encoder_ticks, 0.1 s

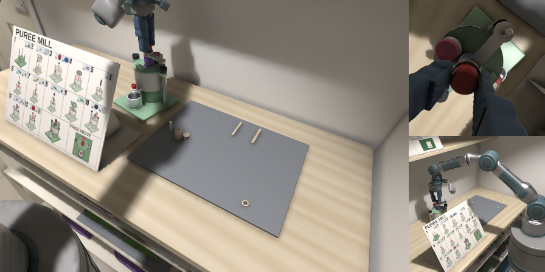R joints -21 45 65 0 69 -89, 670 246 213, 0 -1 -100, -94 -34 0, 28. Torso joints 234. Base. Camera 113 -322 546, 64 36 -68, 54 -84 6
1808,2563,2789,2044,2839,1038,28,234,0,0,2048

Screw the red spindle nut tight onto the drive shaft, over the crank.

1806,2562,2790,2048,2835,1384,18,234,0,0,2048
